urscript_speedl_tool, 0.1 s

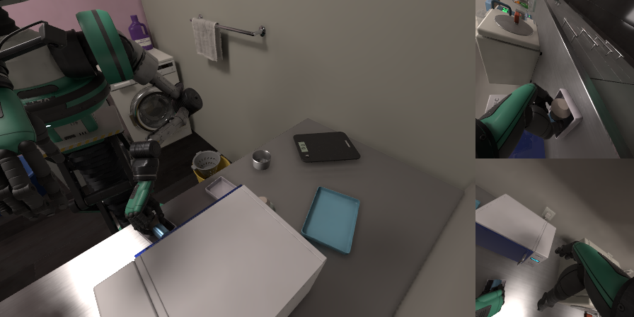R -297 231 224, -1 100 0, 52 0 -85, 96, tips 15 -12 123, 21 106 124, 4 106 125, -13 107 122, -28 104 102. L -267 541 314, 43 84 -32, 59 0 81, 14, tips 15 -26 124, 15 -66 125, 7 -43 71, -10 -40 63, -21 -40 57. Camera 568, -4 68 73, 100 6 0

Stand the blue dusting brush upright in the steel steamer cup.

speedl(in_tool([0.000, 0.000, 0.000, 0.00, 0.00, 0.00]), a=5) # right
rq_move(0) # right
set_thumb([0.000, 0.000, 0.000]) # right
set_index([0.000, 0.000, 0.000]) # right
set_middle([0.000, 0.000, 0.000]) # right
set_ring([0.000, 0.000, 0.000]) # right
set_little([0.000, 0.000, 0.000]) # right
speedl(in_tool([-0.023, 0.000, -0.036, 0.00, 0.00, 0.00]), a=5) # left
rq_move(255) # left
set_thumb([-0.006, 0.047, 0.019]) # left
set_index([-0.011, -0.047, 0.025]) # left
set_middle([0.000, 0.000, 0.000]) # left
set_ring([0.000, 0.000, 0.000]) # left
set_little([0.000, 0.004, -0.013]) # left
